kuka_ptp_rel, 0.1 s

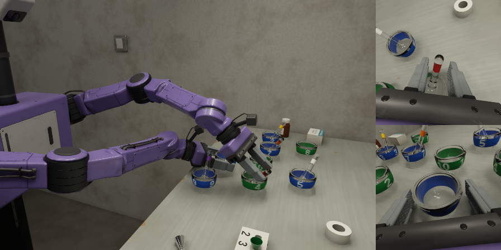R joints 84 -19 84 51 2 56 68, 659 251 31, 88 36 -31, 38 -93 0, 94. L joints 110 14 63 58 72 55 4, 773 92 86, 72 -7 -69, -42 -84 -35, 36. Torso joints 553. Camera 734 -602 429, -23 92 -31, 97 24 1

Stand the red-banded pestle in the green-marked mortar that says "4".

R: PTP_REL {A1 0.39, A2 0.87, A3 -0.21, A4 1.99, A5 -0.32, A6 1.23, A7 0.12}
L: PTP_REL {A1 0.57, A2 0.48, A3 -0.10, A4 1.08, A5 -0.23, A6 0.24, A7 0.46}
